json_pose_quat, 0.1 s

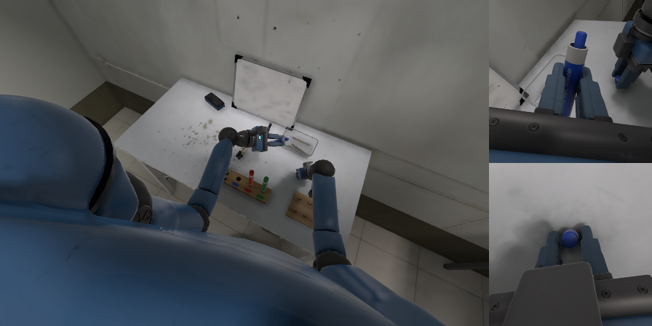R 565 -57 772, 32 19 -93, 52 -85 0, 27. L 585 80 939, 52 -79 -32, -82 -36 -44, 19. Base. Camera 91 26 1603, 45 19 -87, 40 -92 0
{"right": {"position": [0.565, -0.057, 0.772], "rotation": [0.051, -0.945, -0.267, -0.182], "gripper": 0.027}, "left": {"position": [0.585, 0.080, 0.939], "rotation": [0.144, 0.601, -0.547, 0.564], "gripper": 0.019}, "base": [0.000, 0.000, 0.000]}

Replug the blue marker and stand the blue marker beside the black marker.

{"right": {"gripper": 0.000}, "left": {"gripper": 0.000}}
